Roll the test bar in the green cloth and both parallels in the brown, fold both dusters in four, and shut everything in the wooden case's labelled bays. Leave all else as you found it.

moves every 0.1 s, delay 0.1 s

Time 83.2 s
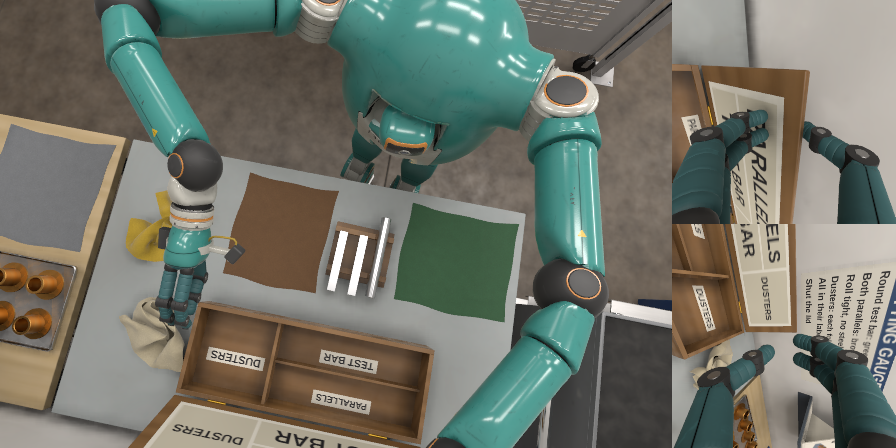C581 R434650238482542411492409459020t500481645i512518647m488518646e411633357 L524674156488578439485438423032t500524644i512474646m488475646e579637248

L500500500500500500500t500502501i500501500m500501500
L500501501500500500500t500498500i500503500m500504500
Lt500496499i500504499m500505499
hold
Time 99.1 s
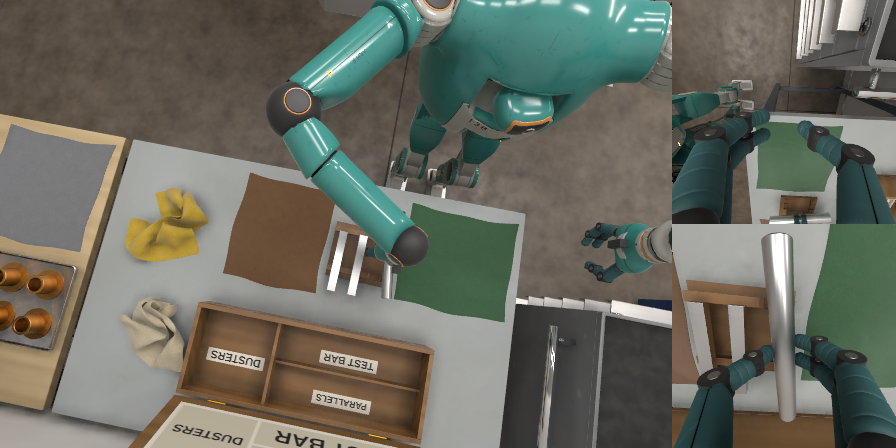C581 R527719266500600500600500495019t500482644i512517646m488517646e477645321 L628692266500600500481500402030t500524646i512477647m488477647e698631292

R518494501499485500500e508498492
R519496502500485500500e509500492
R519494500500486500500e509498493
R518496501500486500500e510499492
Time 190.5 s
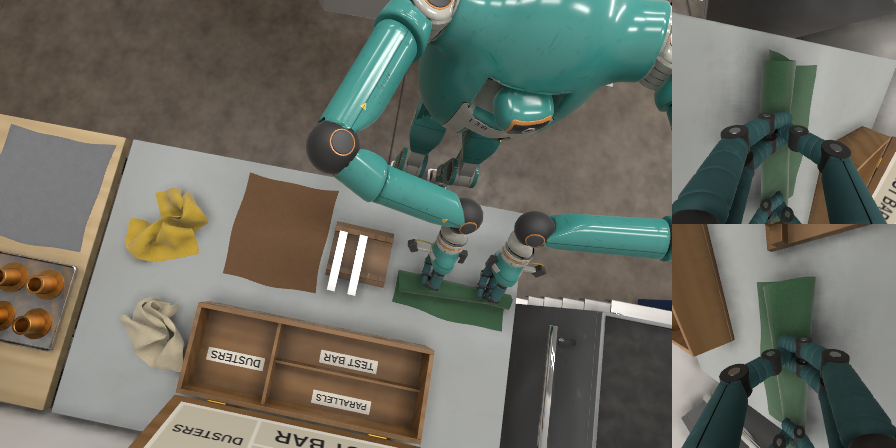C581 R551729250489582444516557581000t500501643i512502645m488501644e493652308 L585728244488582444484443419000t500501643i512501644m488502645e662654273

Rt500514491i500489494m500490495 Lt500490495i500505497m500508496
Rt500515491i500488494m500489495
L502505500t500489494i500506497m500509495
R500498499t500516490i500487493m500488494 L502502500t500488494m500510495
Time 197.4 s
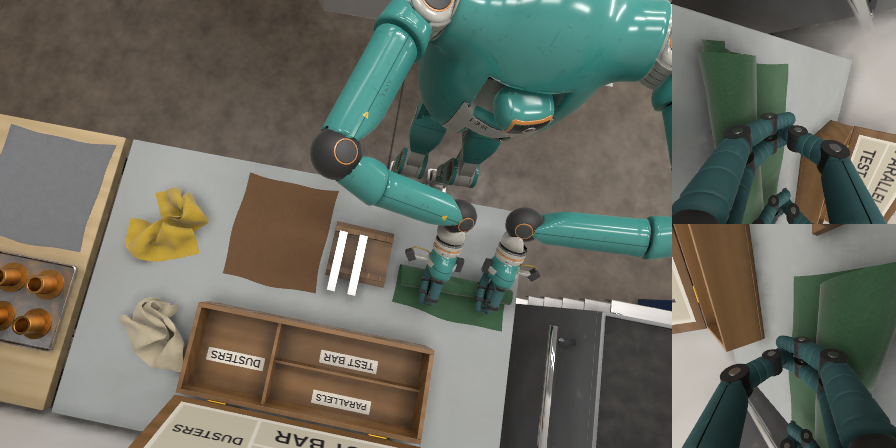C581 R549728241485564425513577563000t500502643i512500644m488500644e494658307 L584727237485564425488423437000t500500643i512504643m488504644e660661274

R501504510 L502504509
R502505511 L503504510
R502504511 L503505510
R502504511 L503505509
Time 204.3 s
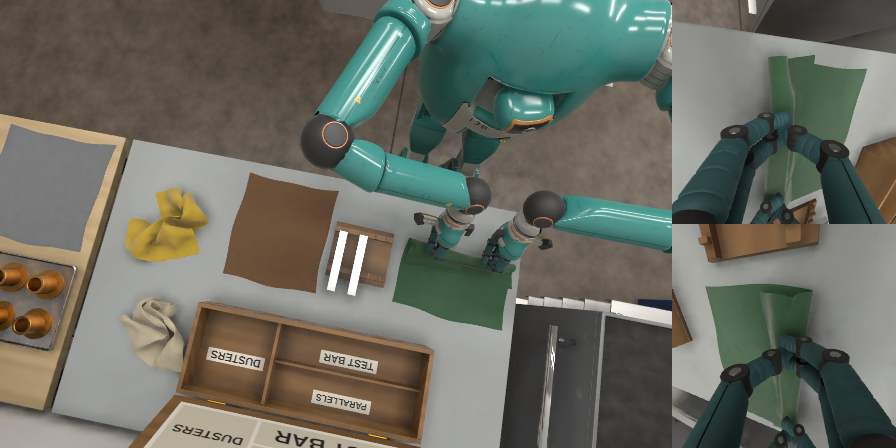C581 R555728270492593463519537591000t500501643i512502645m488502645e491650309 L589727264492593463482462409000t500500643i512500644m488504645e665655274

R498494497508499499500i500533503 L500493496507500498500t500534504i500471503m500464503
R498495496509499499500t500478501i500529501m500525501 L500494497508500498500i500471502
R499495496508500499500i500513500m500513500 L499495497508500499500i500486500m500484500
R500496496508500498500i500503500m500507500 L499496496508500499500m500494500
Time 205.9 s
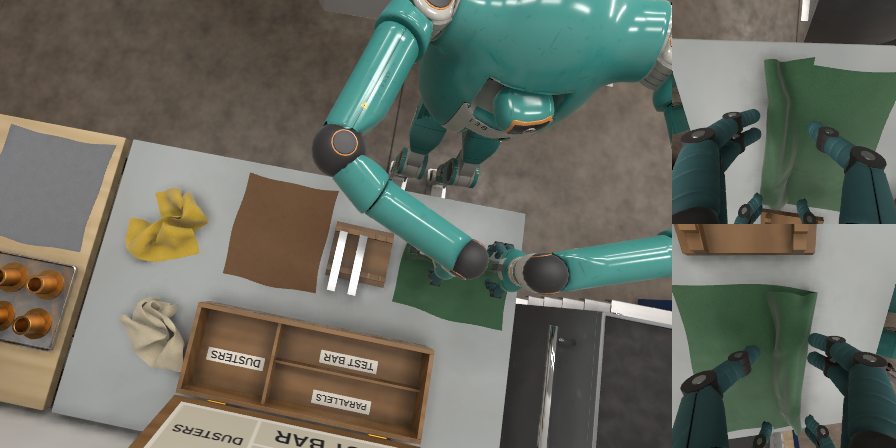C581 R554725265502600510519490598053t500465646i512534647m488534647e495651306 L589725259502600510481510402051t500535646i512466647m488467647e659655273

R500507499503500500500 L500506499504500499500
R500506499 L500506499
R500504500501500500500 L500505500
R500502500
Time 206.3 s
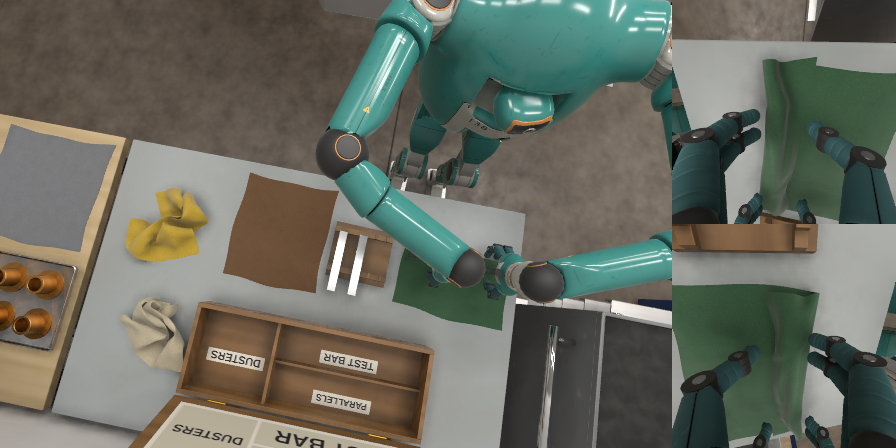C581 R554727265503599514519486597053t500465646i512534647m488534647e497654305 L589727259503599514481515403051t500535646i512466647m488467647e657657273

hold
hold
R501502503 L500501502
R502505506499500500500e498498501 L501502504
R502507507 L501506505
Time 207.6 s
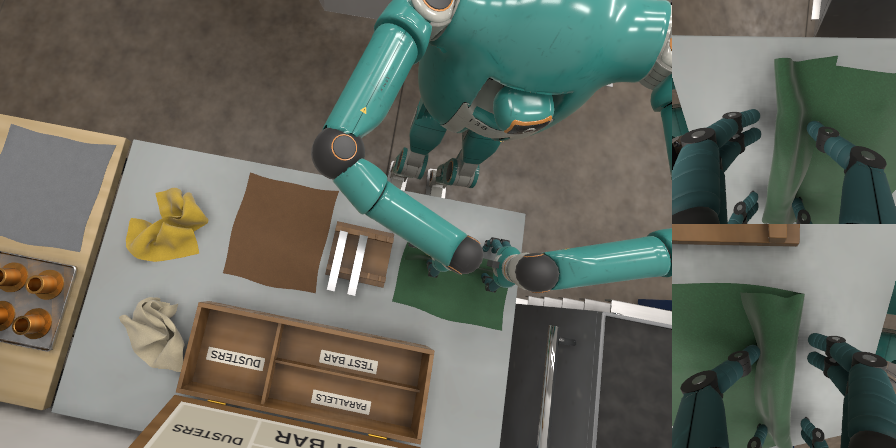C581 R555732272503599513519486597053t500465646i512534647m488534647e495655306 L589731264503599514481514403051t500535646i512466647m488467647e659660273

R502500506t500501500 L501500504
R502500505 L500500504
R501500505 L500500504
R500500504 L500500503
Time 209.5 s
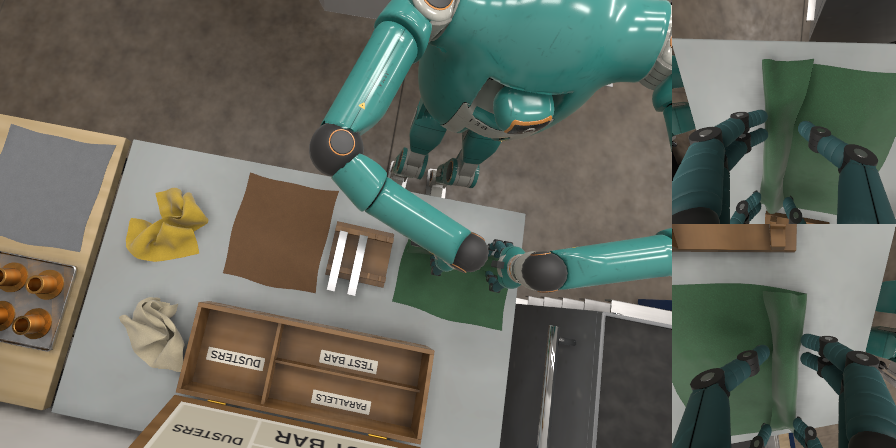C581 R555726270503599511519489597033t500475645i512526646m488526646e494652307 L589725261502599511481511403033t500525645i512474646m488475646e659656273

R496498481496500501500t500514495i500490497m500490497e505496497 L496499480496500501500t500486495i500510497m500510497e495495499
R496500480496500501500t500503499i500497499m500497499e505499497 L496499479496500501500t500497500i500502500m500502500
R497500479496500500500t500496502i500500501m500501501e506500497 L496499479496500500500t500494498i500505499m500505499
R496500478496500500500t500492503 L496500479496500500500t500508503i500497502m500496502
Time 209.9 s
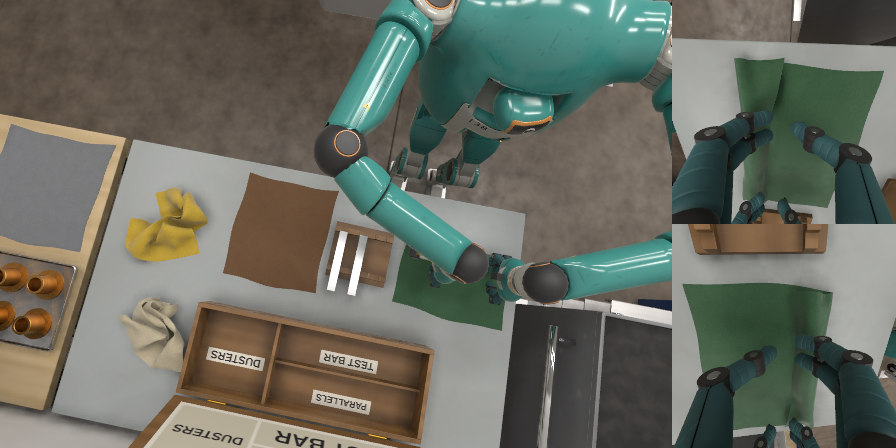C581 R553725261501600506520494598018t500484643i512519645m488519645e497651306 L587724253501600506480506402018t500516643i512481645m488481645e657654273

R496500478496500501500i500502501m500502501 L496500479496500501500
R496501479497500501500t500498500 L496501479497500501500
R497502480 L496502480
R496505481499500500500 L496505480498500500500
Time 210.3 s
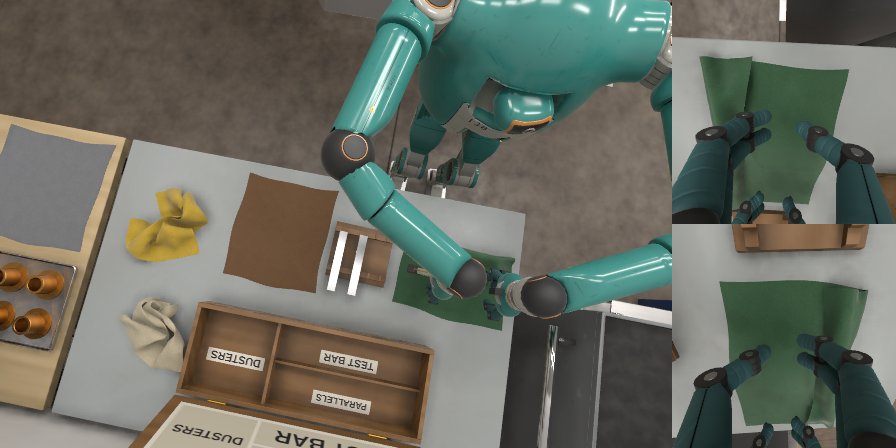C581 R552725252500600501519499598028t500477646i512522647m488522647e500652304 L585724244500600501481501402028t500523646i512478647m488478647e653655273

R497509482499500500500 L496509482
R497510484 L498510484
R498509487499500500500 L498509487
R498507490 L498507490
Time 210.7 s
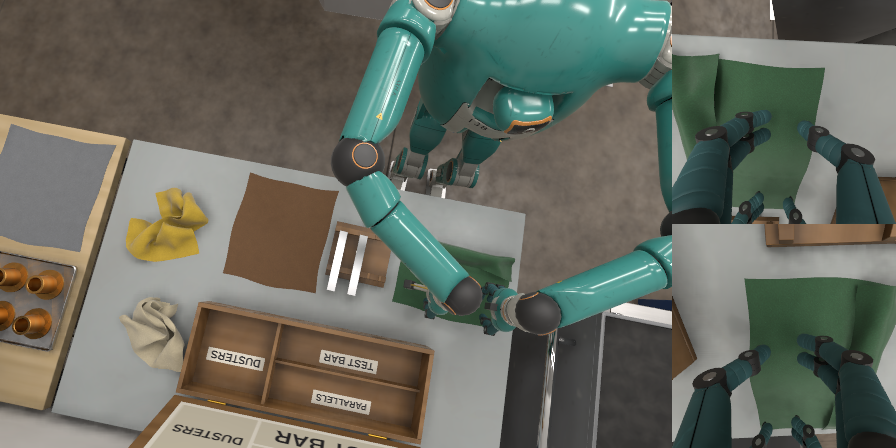C581 R550727245500600500519500598029t500476645i512522647m488522647e504655302 L584726237500600500480500402029t500524646i512478647m488478647e648657273

R499506494 L498506494
R499503497
hold
hold
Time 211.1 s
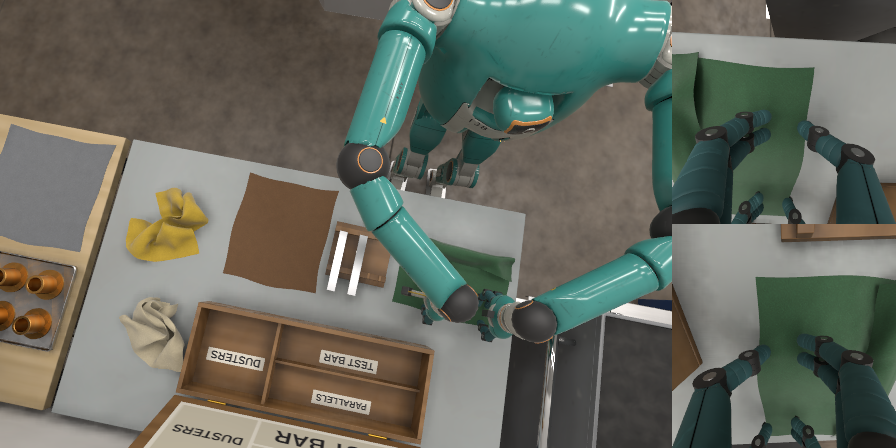C581 R550730241500600500519500598029t500476645i512522647m488522647e506657301 L583729233500600500481500402029t500524646i512478647m488478647e645659273

hold
R500501500 L500501500
R500502500 L500503500
R500504500 L500505500
R500506499 L500506500
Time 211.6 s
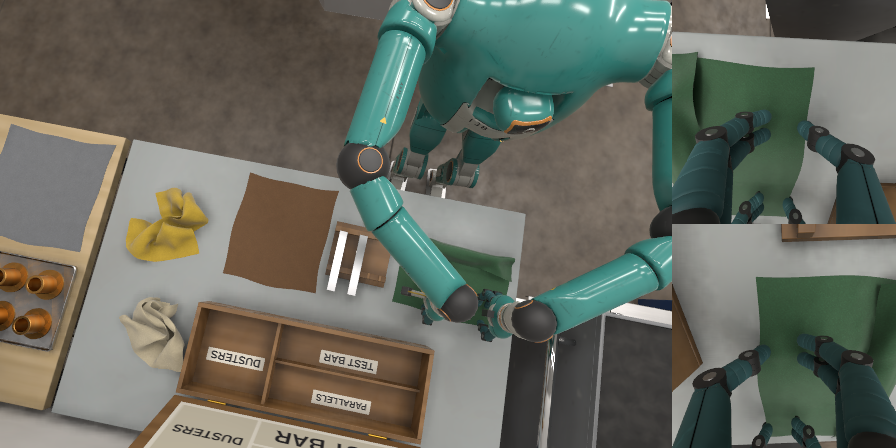C581 R550731241500600500519500598029t500476645i512522647m488522647e506657301 L583730233500600499481499402029t500524646i512478647m488478647e645659273

R500506499499500501500 L500505500
R500505500 L500504500499501500500
L500503500
R499502500 L501503500
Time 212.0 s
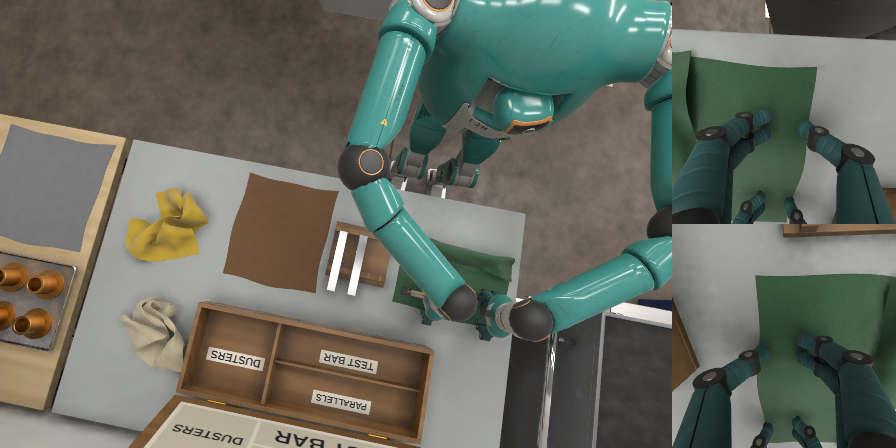C581 R550733241499600499519501598029t500476645i512522647m488522647e507658301 L583732233500600499480499402029t500524646i512478647m488478647e645660273

hold
R500501500
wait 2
R500501500 L500501500
R500502500m500501500 L500503500501499500500
R500503500501500499500i500501500 Lm500499500
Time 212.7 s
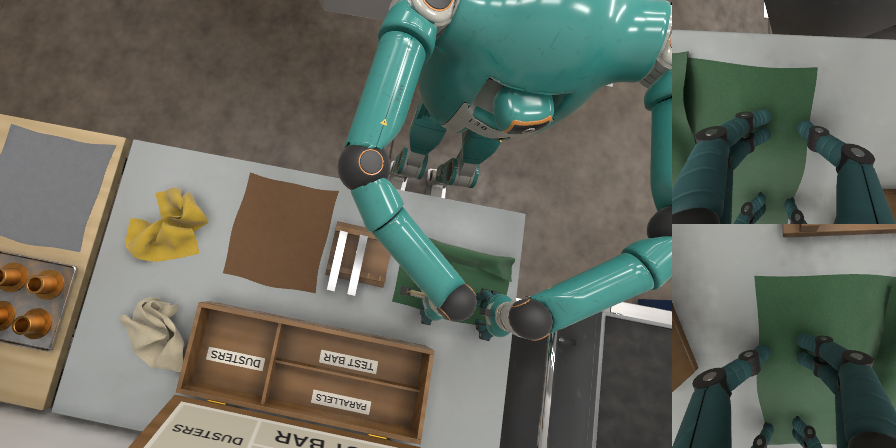C581 R549733241499600499519501598029t500476645i512522647m488522646e507659301 L583732233500600499480499402029t500524646i512478647m488478647e645661273

L500503499i500499500
R500503500500500500500
L500503500i500498500
hold
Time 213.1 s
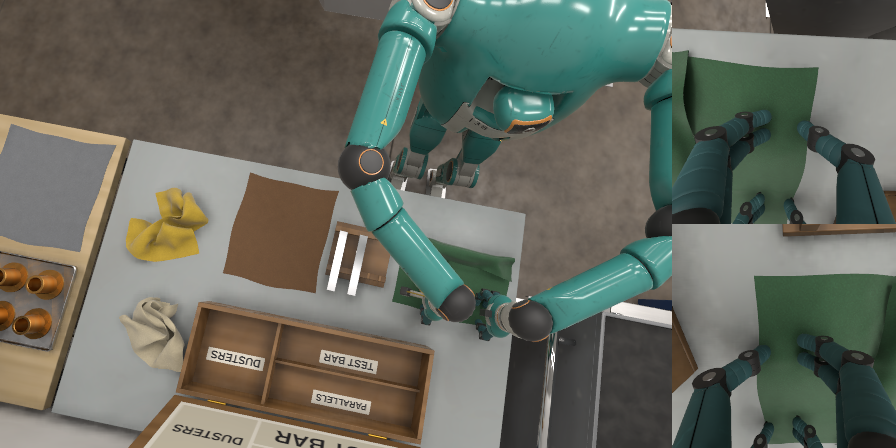C581 R549733241500600499520501598029t500477645i512522646m488522646e507659301 L583733233500600500481500402029t500524646i512478646m488478646e645661273

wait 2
Ri500501501
Lm500498501
Li500498501
Rt500499501m500501501
R500503501t500504500i500496500m500496500 L500503500t500495500i500504501m500504501
R500503503i500495500 L500503502
R500503504t500505500i500495500m500495500 L500503503t500495500i500505500m500505500
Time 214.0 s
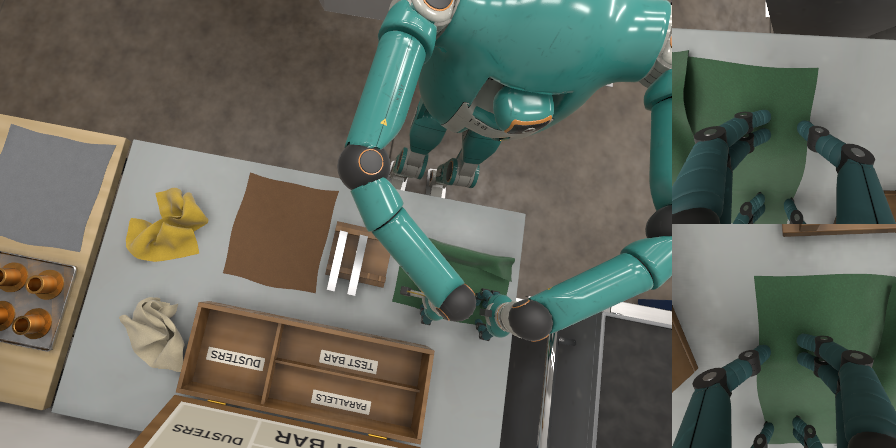C581 R549733241500600499520501598028t500477645i512522647m488522646e506659301 L583733233500600499481499402028t500523646i512478646m488478646e645661273

R500503503t500504500i500496500m500496500 L501503503t500495500i500505500m500505500
R501503503t500504500i500496500m500496500 L501503503t500495500i500505500m500505500
R501503504t500504500i500496500m500496500 L501503503t500495500i500505500m500504500
R500503504t500504500i500496500m500496500 L501503503t500495500i500505500m500504500
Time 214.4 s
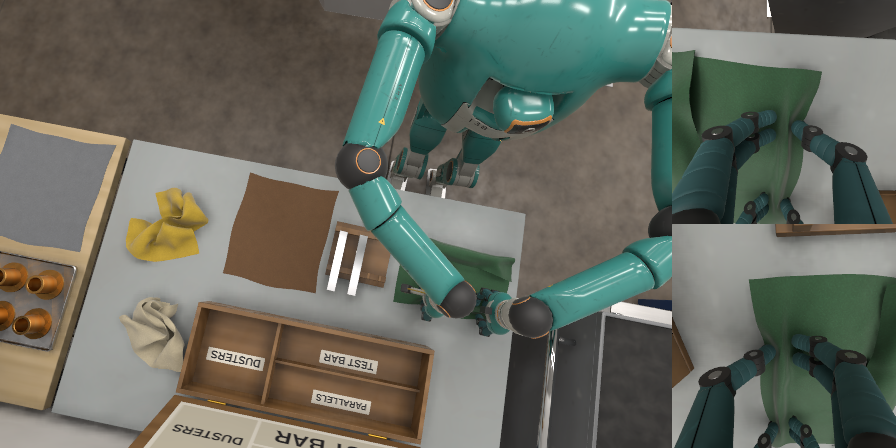C581 R550733243500600499520501598016t500483645i512516646m488516646e505659302 L583733235500600499481499402014t500516645i512485646m488485646e646661273

R500503504t500504501i500496501m500496501 L501503503t500495500i500504500m500504500
R500503504t500503501i500496501m500496501 L501503503t500495500i500504500m500504500
R500503503t500504500i500496500m500496500 L501504503t500496500i500504500m500504500
R500504502t500505500i500495500m500495500 Lt500496500i500504500m500504500
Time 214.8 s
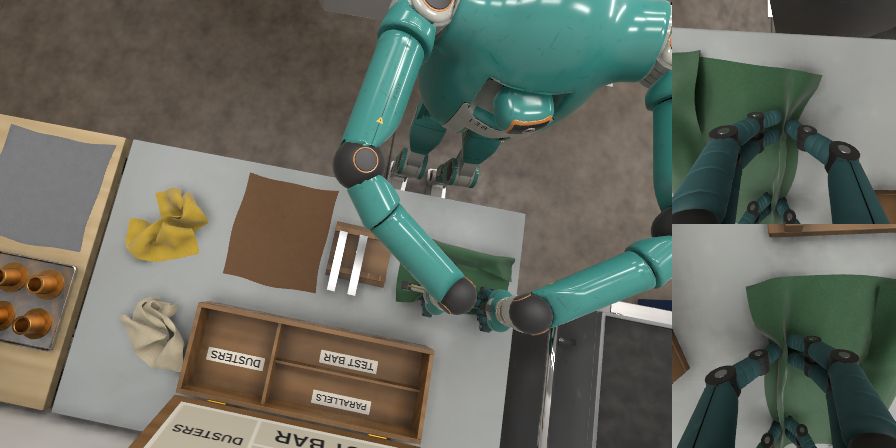C581 R550733244500600498520501598006t500488645i512510647m488511647e504658302 L584733236500600499481499402003t500510645i512490646m488489646e647661273

Ri500495500m500495500 Lt500496500i500504500m500504500
Rt500504500i500496500 Lt500496501i500504501m500504501
Rt500504500i500495500m500495500 Lt500496500i500504500m500504500
Rt500505500i500495500m500494500 Lt500501500i500505500m500505500
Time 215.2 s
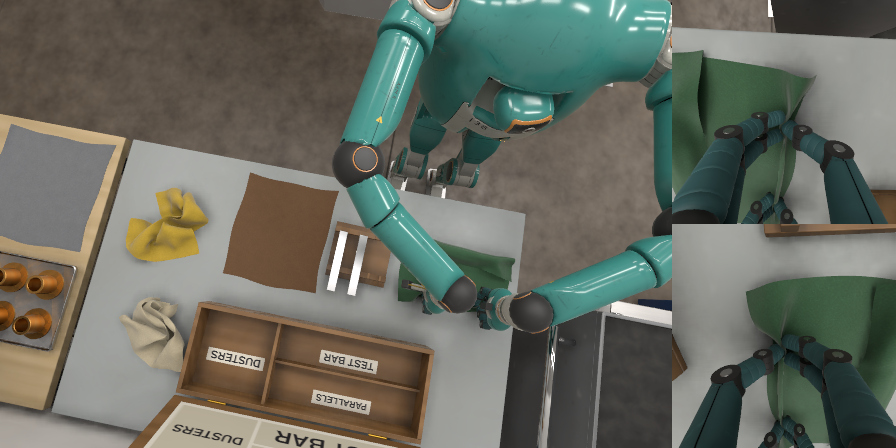C581 R550733245500600499520501598000t500492645i512506647m488507647e504658302 L584733236500600499481499402000t500506646i512493647m488493647e647660273

R500504500t500500499i500495500 Li500506499m500507499
R499504500t500510495i500491496m500491496 L500504500t500494497i500505498m500504498
Rt500521489i500484491m500484491 Lt500483492i500511494m500511494
Rt500529483i500479487m500479487 Lt500474485i500517490m500517490
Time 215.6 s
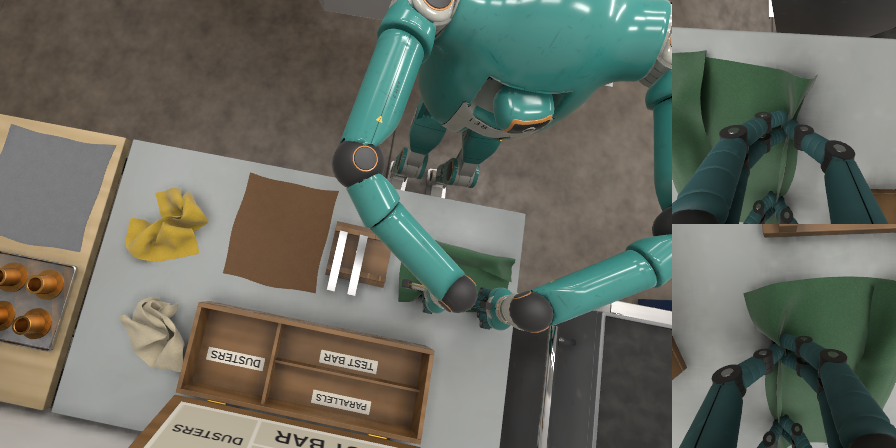C581 R550733245500600499520501598000t500491646i512503647m488504647e504658302 L584732237500600499481499402000t500508646i512496647m488495647e647660273

Ri500479488m500479488 Lt500472483i500520488m500520489
Rt500527484 Li500520489
Rm500480489
R499502500
R500499500501500500500 L501499500
R500495501 L501495501501500500500
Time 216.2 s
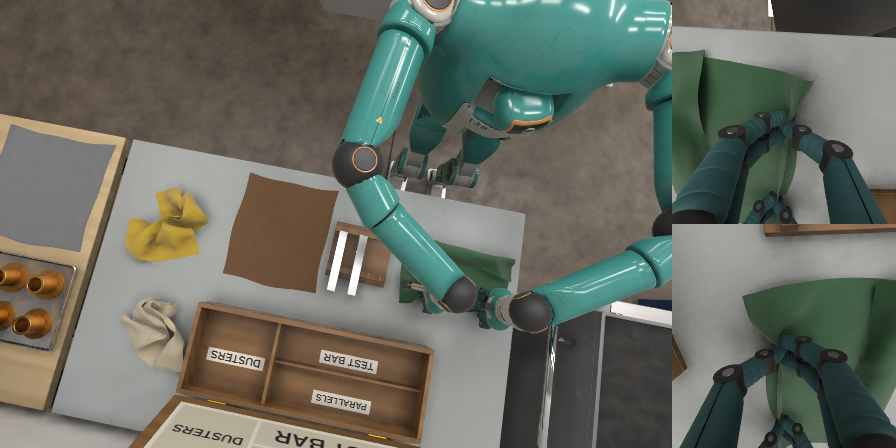C581 R550733245500600499519501598000t500493645i512503647m488503647e504658302 L584733237500600499481499402000t500505645i512496647m488495646e647660273

R500488502501500500500 L501488502
R500483504 L502484504
R500483505 L502483506
R500484507 L502484507
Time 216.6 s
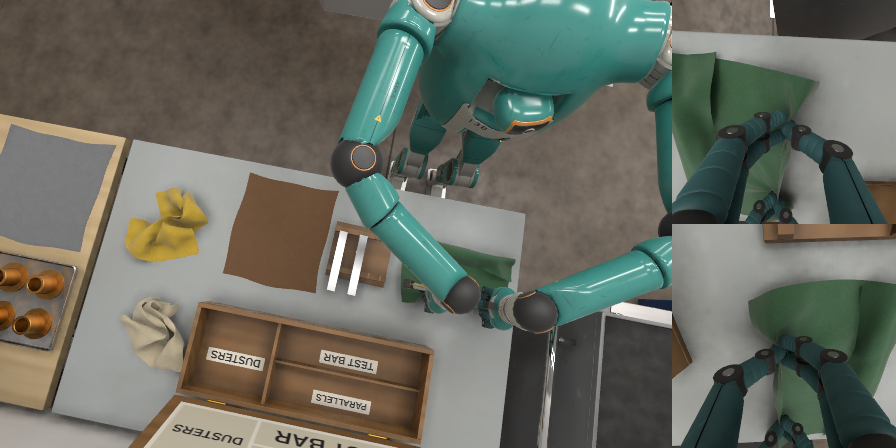C581 R551729246500600500519500598000t500493645i512503647m488503647e503656302 L584728238499600500480500402000t500505645i512496647m488495646e649658273

R500484508 L501484507
R501485509500500501500 L502485509
R502485511499500501500 L503486510499500500500
R502486512 L503487511
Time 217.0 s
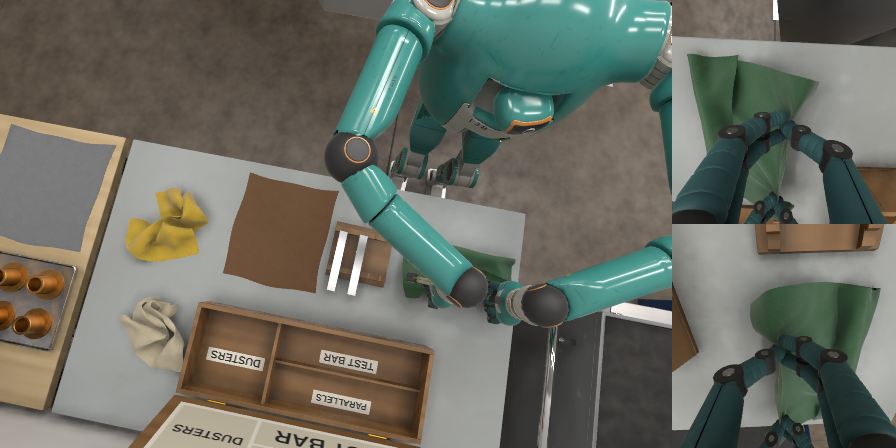C581 R551722248500600500520500598000t500493645i512503647m488503647e501652304 L584722240499600500480499402000t500505645i512496647m488495646e652654273

R502487513499500500500 L503488512499500500500
R502489514498500500500e492488505 L503489513498500500500
R502491515 L503490514
R502491515499500500500 L503491515499500500500
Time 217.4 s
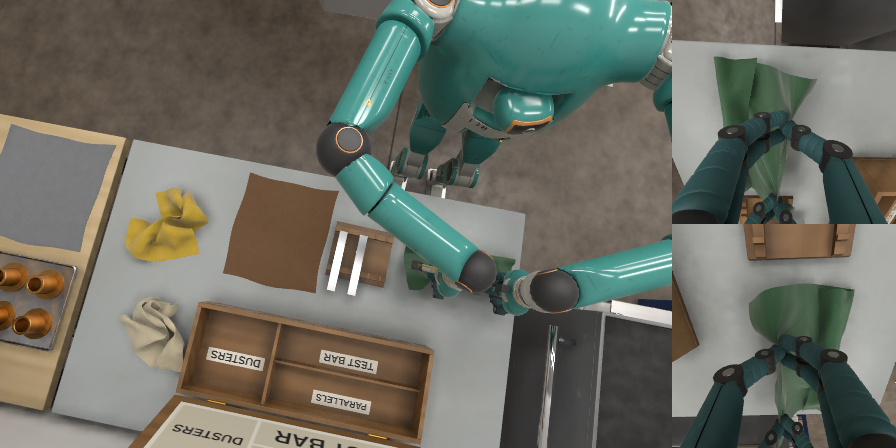C581 R552716254499600497519503598000t500493645i512503647m488503647e497647306 L586715246499600497480497402000t500505645i512496647m488495646e656650273

R502492517498501501500 L503492516499500500500
R503492517 L504493517498500501500
R503494518498500500500 L504494518498500501500
R503496518498500500500 L504496518498499500500
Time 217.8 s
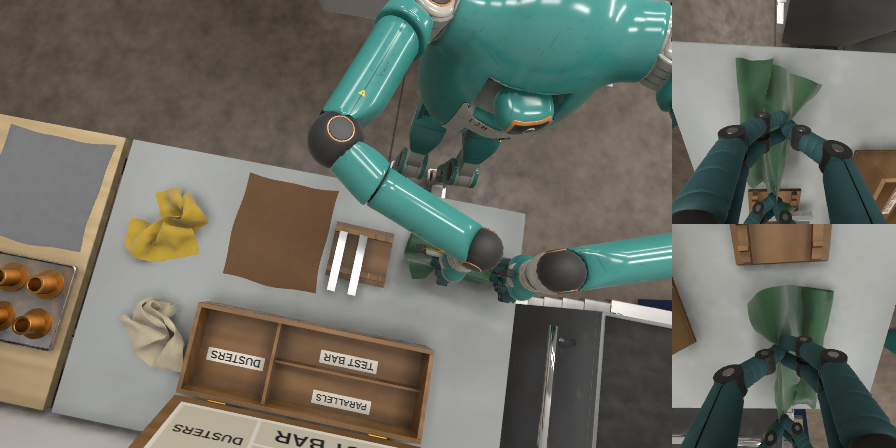C581 R554712261499600494520506598000t500493645i512503647m488503647e494644308 L587711253498600494480494402000t500505645i512495647m488495646e660647274

R503498518498500501500 L503498518498500500500
R503500519 L504500518
R503502519499500500500 L504502518499500500500
R503503519498500500500 L504503518498500500500
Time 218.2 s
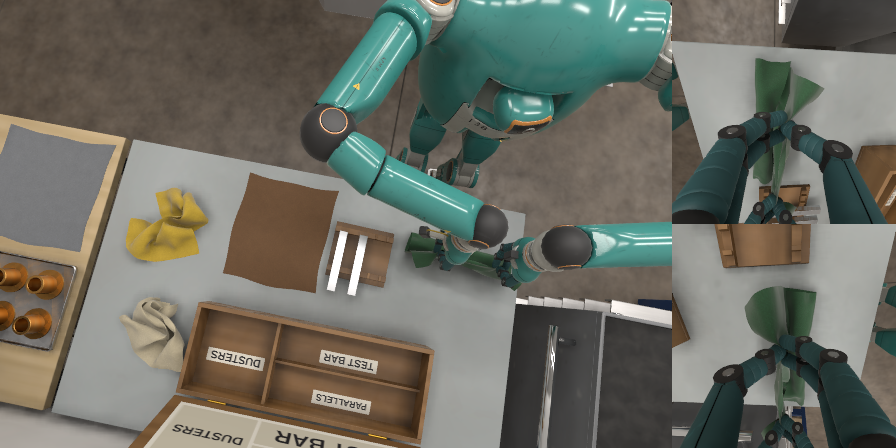C581 R555710269498600491520509598000t500493645i512503647m488503647e491642310 L588710260498600491480490402000t500505645i512496647m488495646e663645274

R503504519498500501500 L504504518498500501500
R503504518498500501500e498496502 L504504518498500501500
R503505517498500500500 L504505517498500500500
R503507517498500500500 L504507517498500500500
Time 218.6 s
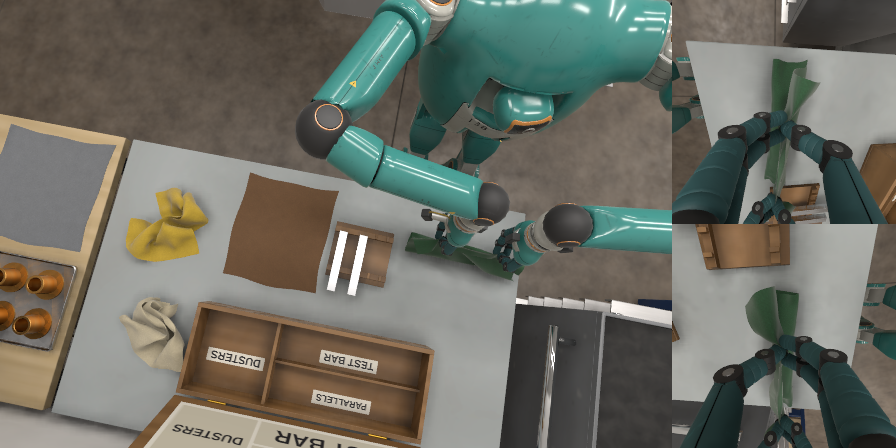C581 R556711276497599488520512597000t500493645i512503647m488503647e489641311 L590711267497599488480487403000t500505645i512495647m488495646e666645275

R502509517498500501500 L503509516498500500500
R502511516498500501500 L503511515498500500500
R503513515498500500500 L503513515498500501500
R503514514498500500500 L503514514498500501500e500504499
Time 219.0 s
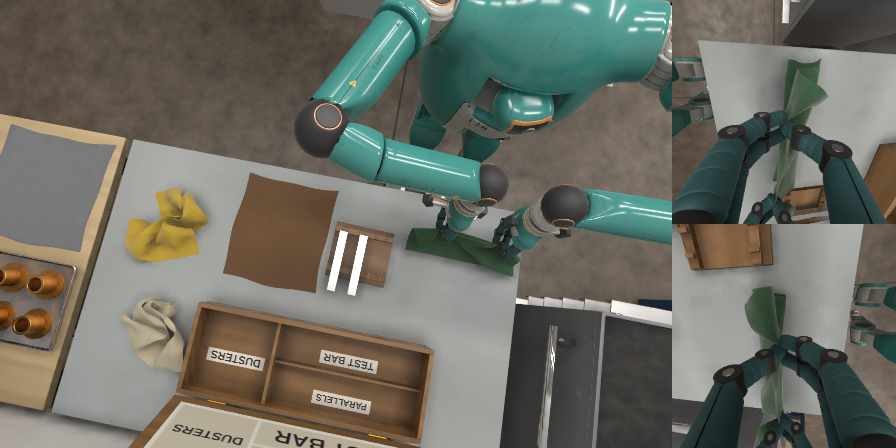C581 R558715283496599484519517597000t500493645i512503647m488503647e489642311 L591715275497599483480483403000t500505645i512495647m488495646e666646275

R502515513498500501500 L503515513498500500500
R502515512497500501500 L502515512497500500500
R502516510497500500500 L502516510497500501500
R501518509497500500500 L502517509497500501500
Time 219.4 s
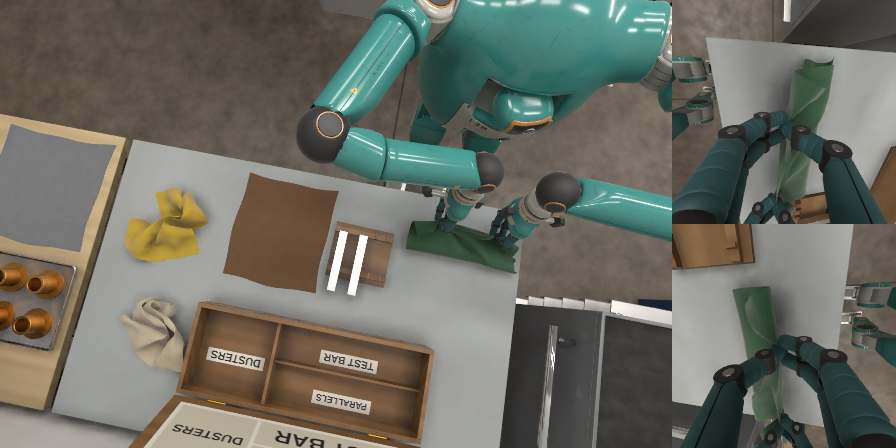C581 R559720288496598481519520596000t500493645i512503647m488503647e489646310 L592720279496598480481480404000t500505645i512495647m488495646e665649274

R501518507498500501500 L502518507
R501518506498500501500 L501517505498500500500
R500516504 L501516504
R500514502499500500500 L501514503
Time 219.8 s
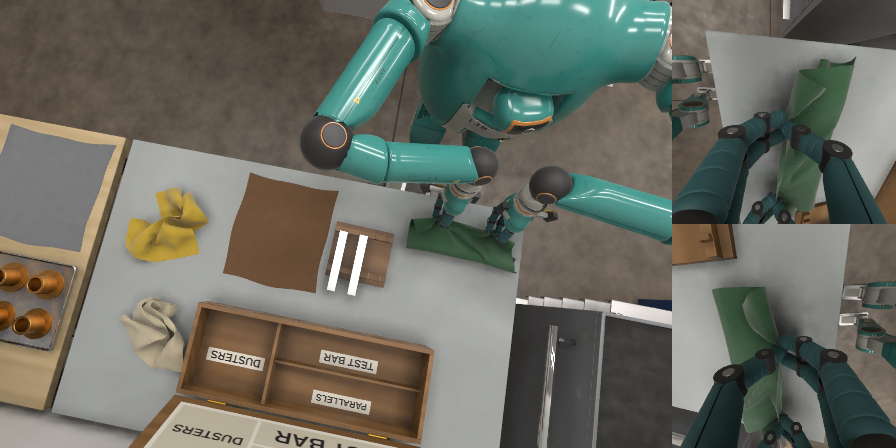C581 R560728292495597476519524595000t500493645i512503647m488503647e491651309 L593728283495597476481475405000t500505645i512495647m488495646e665654274

R500511501 L501510501
R500507501 L501507500499500500500
hold
R499502500 L500502500500500500500
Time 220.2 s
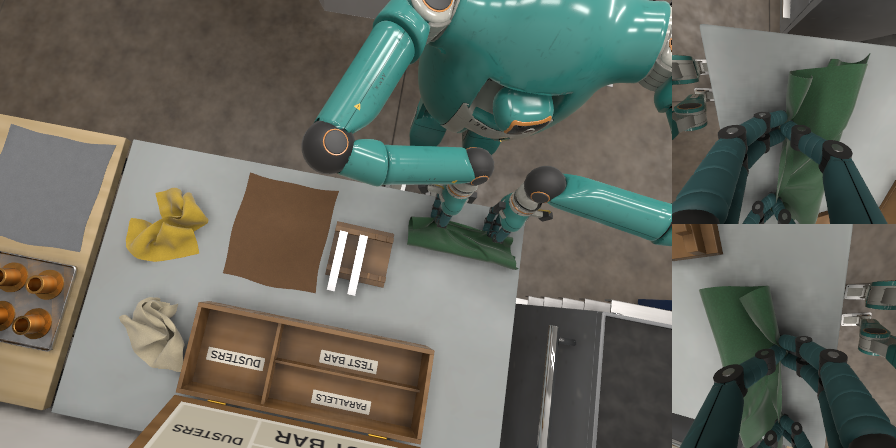C581 R560733292495597475519526595000t500493645i512503647m488503647e491654309 L593732283495597475481474405000t500505645i512495647m488495646e664657274

L500501500
hold
hold
R500499500501500500500t500525485i500481489m500481489 L500498501501500500500t500476485i500519489m500519490
R500497501502500500500t500514491i500492494m500492494 L500496503502500499500t500487491i500509494m500508494
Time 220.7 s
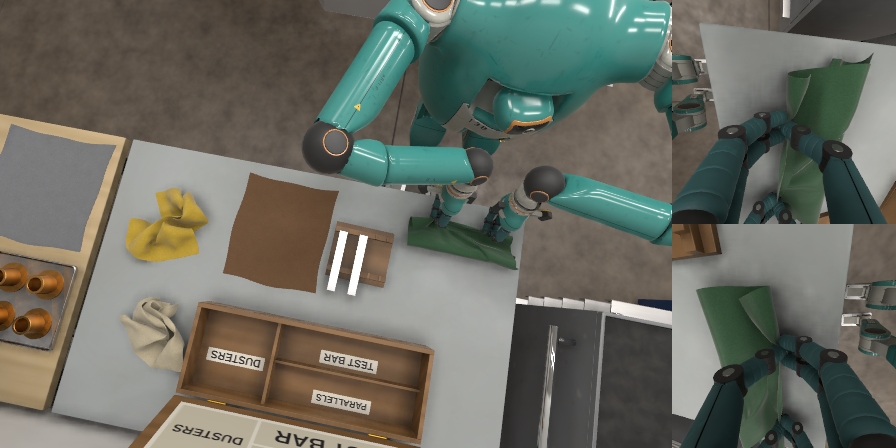C581 R560733292495597475519526595000t500493645i512503647m488503647e491654309 L593732283495597475481474405000t500505645i512495647m488495646e664657274

R500497502503500500500t500493498i500511499m500511499 L501497503503500499500t500509499i500490499m500490499
R501498503504500499500t500480500i500523500m500519500 L501499504504500499500t500522500i500480500m500480500
R501500504504500499500t500476501i500524501m500524501 L501500504505500499500t500525502i500477501m500478501
R501500504505500499500t500483502m500517501e500496501 L500499504505500499500t500518501i500484501m500485501
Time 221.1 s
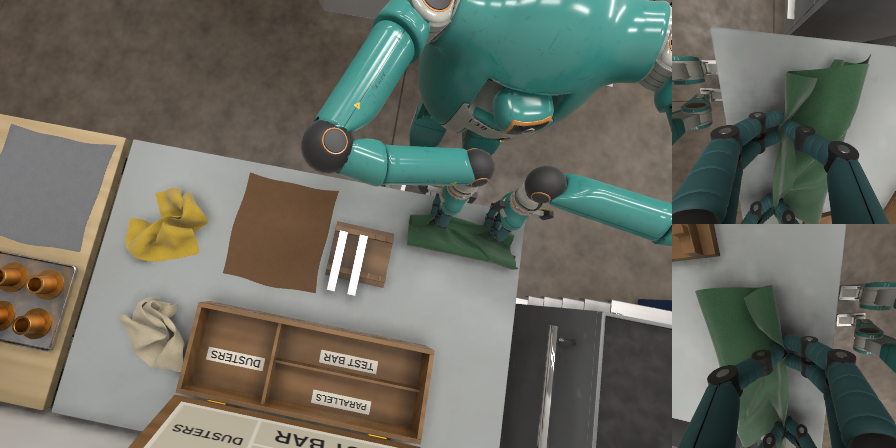C581 R560732293496598479519521596007t500487644i512511645m488511645e491653309 L593731285496598479481478404007t500512644i512488646m488487645e664657274

R501500505506500499500t500494500i500507500m500508500 L501500505506500499500t500507500i500493500
R501499506506500499500t500499500m500502500 L501500506506500499500t500501500m500499500
R502500506507500499500 L501501506507500499500
R501499505507500499500 L501499506507500499500
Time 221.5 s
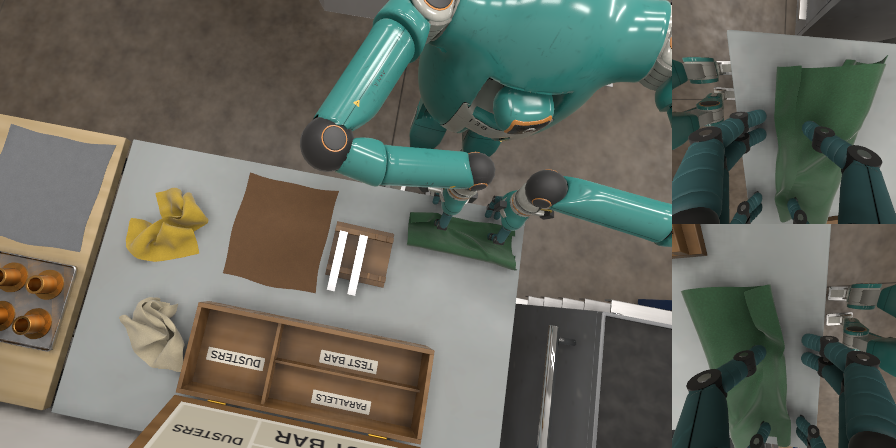C581 R560732296497599487519513597038t500472645i512527646m488527646e490652309 L594731287497599487481487403039t500529645i512473646m488473646e665657274

R501499506506500498500 L501498506506500499500
R501498506505500498500 L501497506505500499500e499496500
R501495505505500499500 L501495505505500499500
R501492504504500500500 L501493503504500499500
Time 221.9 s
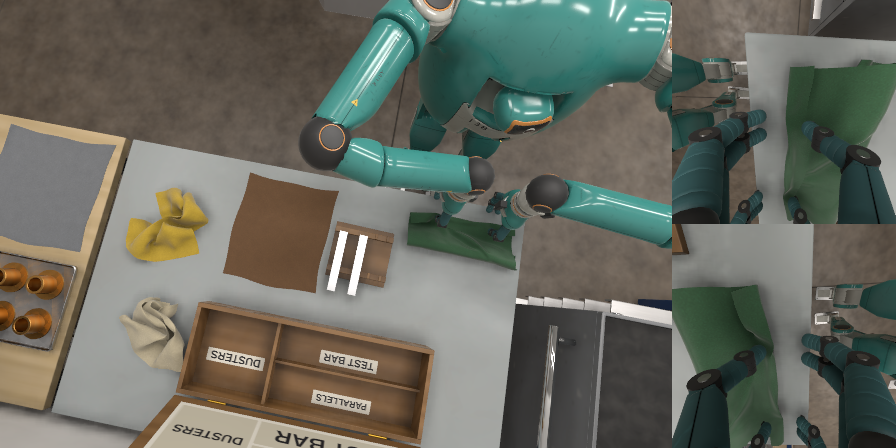C581 R561731298499600496520504598039t500471645i512527646m488527646e490652310 L594730290499600496480496402039t500528645i512473646m488473646e665656274

R500489502503500500500 L500490501
R499487498 L500487499501500499500
R498487490 L498486491
R497488481 L496487480
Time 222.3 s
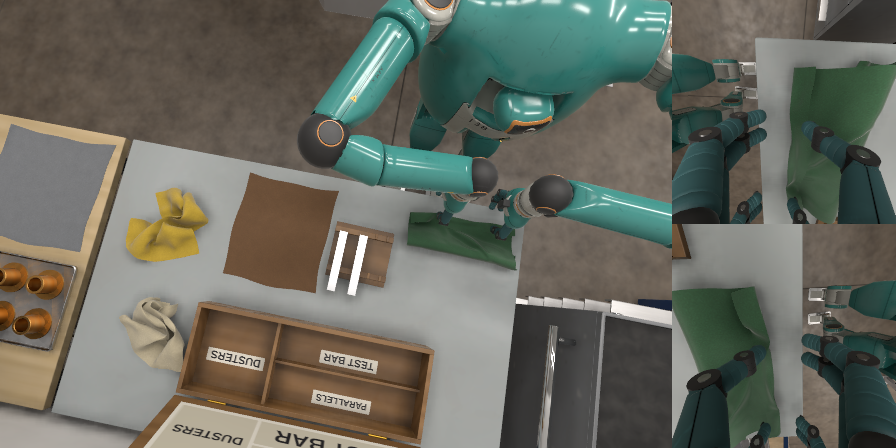C581 R561727299500600500520500598039t500471645i512527646m488527646e489650310 L595726291500600500480500402039t500528645i512473646m488473646e665653274

R494492466 L494492468
R492497455 L493497460
R492502456 L492502460
R493504463 L493505465
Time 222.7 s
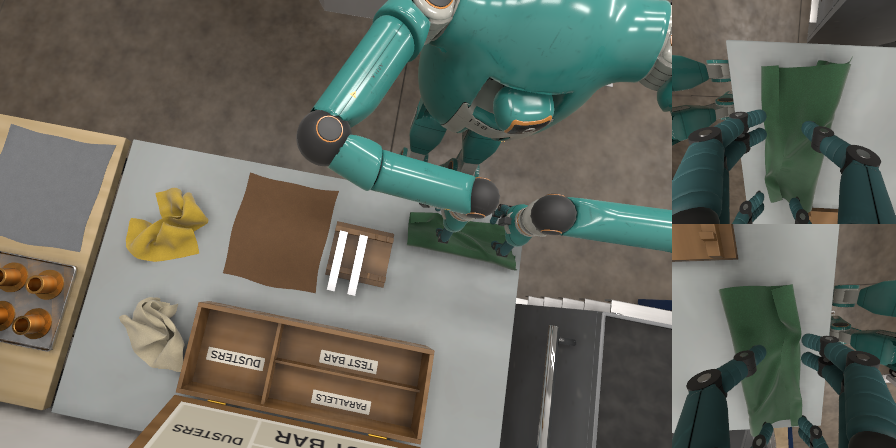C581 R559723288500600500520500598039t500471645i512527646m488527646e490648310 L593722281500600500480501402038t500528645i512473646m488473646e665652274

R495506477e505502497 L496507477
R497507488499500500500 L498507487
R499505495 L499505495
hold
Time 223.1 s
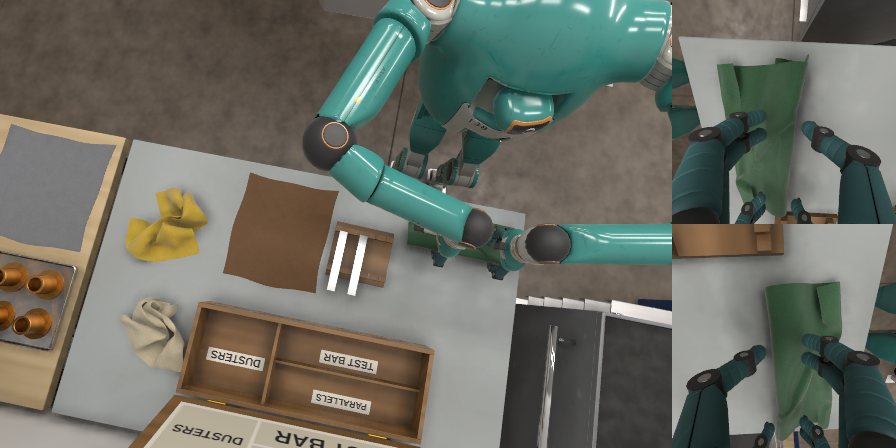C581 R556725274500600501520500598039t500471645i512527646m488527646e492650309 L590725268500600501480501402038t500528645i512473646m488473646e663654274

hold
hold
R501503500 L500502500499500500500
R501506499 L500505500
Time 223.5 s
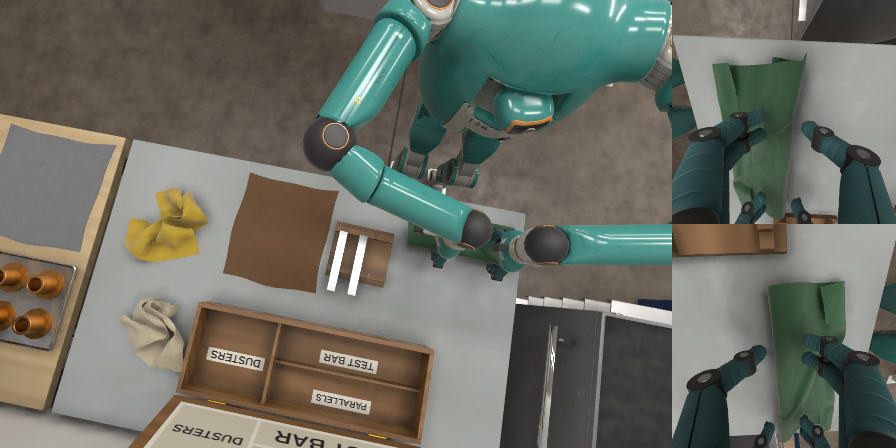C581 R556726274500600500520500598039t500471645i512527646m488527646e492650309 L590725268500600501480501402038t500528645i512473646m488473646e663654274

R501509499 L500508501
R500509500 L500509501500499501500
R500509501 L500510500
R500509500 L500509500
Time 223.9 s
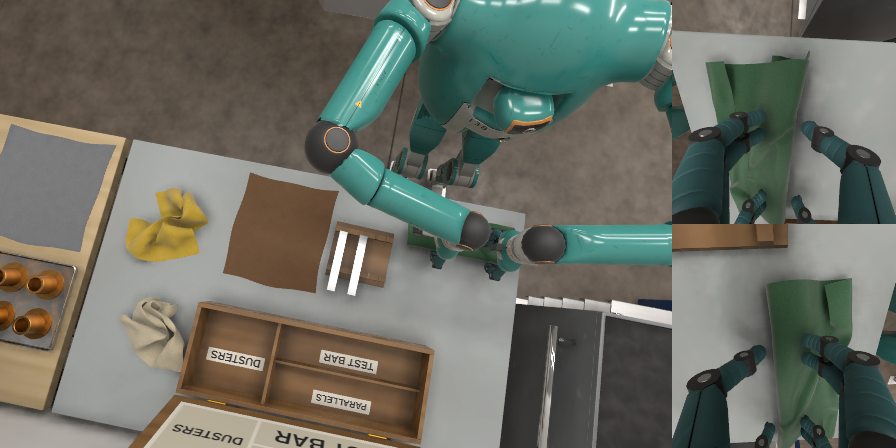C581 R556730274500600500520500598039t500471645i512527646m488527646e492652308 L590729268500600500481500402038t500528645i512473646m488473646e663656274

R500508500 L500508500
R500506500 L500506500
R500504500 L500504500
R500502500 L500502500
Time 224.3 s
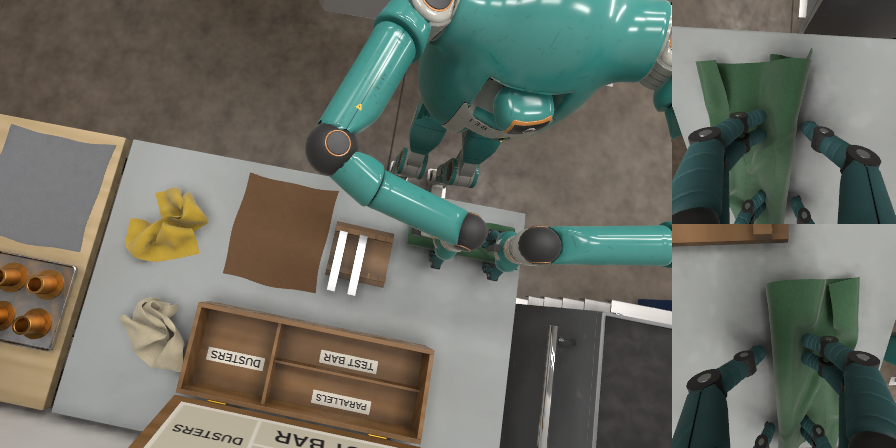C581 R556733274500600500520500598038t500471645i512527646m488527646e492654308 L590732268499600500481500402038t500528645i512473646m488473646e663658274

R500501500 L500501500
hold
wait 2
Rt500504500i500496500m500496500 L500500499500501499500t500495500i500505500m500505500
hold
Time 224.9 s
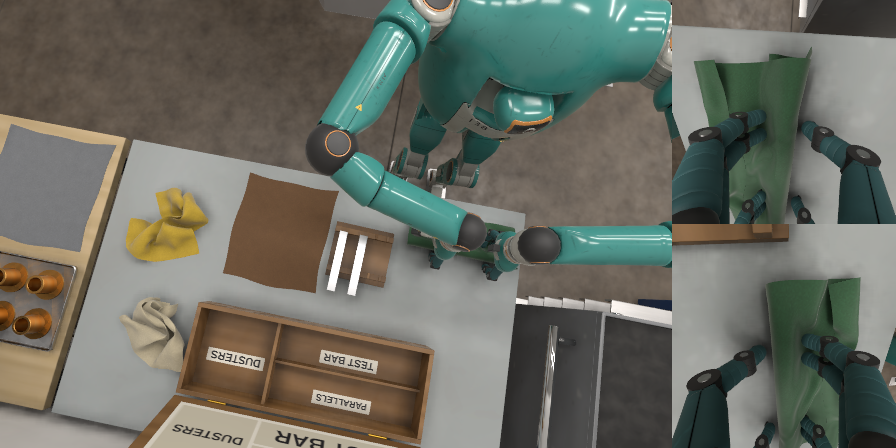C581 R556733274500600500520500598038t500471645i512527646m488527646e493655308 L590732268499600500481500402038t500528645i512473646m488473646e662658274

Rt500504500i500496500m500496500 Lt500495500m500505500
Rt500504500i500496500m500496500 Lt500495500i500505500m500505500
Rt500504500i500496500m500496500 Lt500495500i500505500m500505500
Rt500504500i500496500m500496500 Lt500495500i500505500m500505500
